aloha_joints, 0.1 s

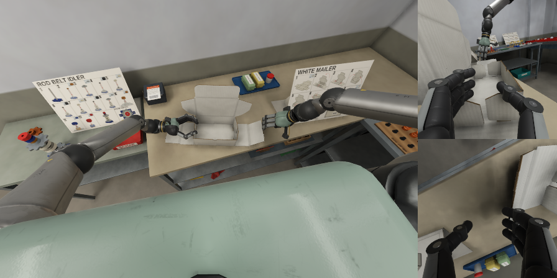R joints 95 83 -125 111 -39 -10 36, 467 -421 64, 35 15 -93, 21 95 23, 54, tips 0 -37 145, 23 35 147, 0 35 147, -23 35 146. L joints 50 26 -82 55 -38 67 96, 512 -13 92, -21 -98 0, -95 20 -23, 39, tips 0 26 144, 23 -30 147, 0 -30 146, -23 -33 147. Torso joints 838. Base. Head -11 62. Camera 115 -14 696, 46 -9 -88, -18 -98 0
[0.879, 0.454, -1.424, 0.966, -0.671, 1.163, 1.682, 0.31, 0.000, 0.026, 0.144, 0.023, -0.030, 0.147, 0.000, -0.030, 0.146, -0.023, -0.033, 0.147, 1.650, 1.450, -2.181, 1.943, -0.672, -0.182, 0.626, 0.43, 0.000, -0.037, 0.145, 0.023, 0.035, 0.147, 0.000, 0.035, 0.147, -0.023, 0.035, 0.146, 0.838, 0.000, 0.000, 0.000, -0.185, 1.080]

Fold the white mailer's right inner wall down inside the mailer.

[0.876, 0.442, -1.443, 0.935, -0.670, 1.177, 1.682, 0.35, 0.000, 0.032, 0.145, 0.023, -0.031, 0.146, 0.000, -0.030, 0.146, -0.023, -0.030, 0.146, 1.628, 1.410, -2.182, 1.952, -0.656, -0.213, 0.660, 0.44, 0.000, -0.037, 0.145, 0.023, 0.036, 0.147, 0.000, 0.035, 0.147, -0.023, 0.036, 0.147, 0.838, 0.000, 0.000, 0.000, -0.186, 1.080]
